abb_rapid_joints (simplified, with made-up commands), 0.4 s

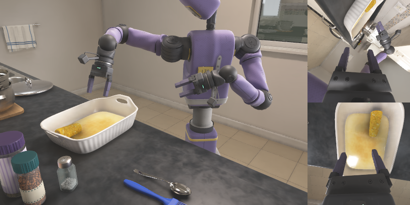R joints 66 120 -63 116 89 -65 -151, 236 -459 1081, 35 -24 -91, -47 -88 5, 62. L joints 39 10 -51 123 -111 65 -84, 226 -155 1075, -14 -92 -36, 37 -39 85, 44. Torso joints 415. Camera 1047 -295 1366, -92 5 -38, 5 100 -1
T_ROB_R: MoveAbsJ [65.5,120.2,-63.2,115.5,88.7,-65.3,-150.5], v10, fine, tool0;
T_ROB_R: g_MoveTo 62.0;
T_ROB_L: MoveAbsJ [39.0,9.7,-51.2,122.6,-111.2,65.0,-84.3], v10, fine, tool0;
T_ROB_L: g_MoveTo 44.0;
Set_torso [414.6];

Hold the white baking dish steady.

T_ROB_R: MoveAbsJ [62.7,114.2,-69.2,102.0,84.3,-58.8,-151.2], v200, fine, tool0;
T_ROB_L: MoveAbsJ [43.4,-4.0,-65.2,110.4,-125.2,64.0,-91.8], v300, fine, tool0;
T_ROB_L: g_MoveTo 40.0;
Set_torso [413.5];
